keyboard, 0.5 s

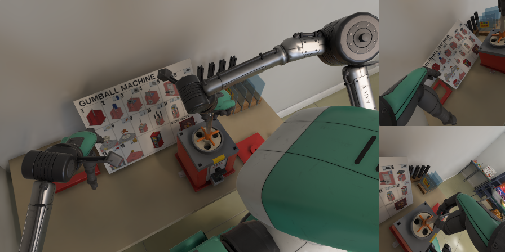R 66 614 448, -1 100 1, 66 0 75, 10, tips 16 32 124, 24 57 124, 6 58 124, -10 43 56, -22 42 51. L -228 609 300, -1 100 0, 9 0 -100, 96, tips 15 16 121, 21 -108 123, 4 -110 123, -13 -111 119, -28 -108 100. Base. Camera 925, 1 83 56, 100 -1 0

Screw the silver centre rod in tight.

R> d1 q35 z10 thumb 0 -8 1 index 1 6 1 middle 0 6 1
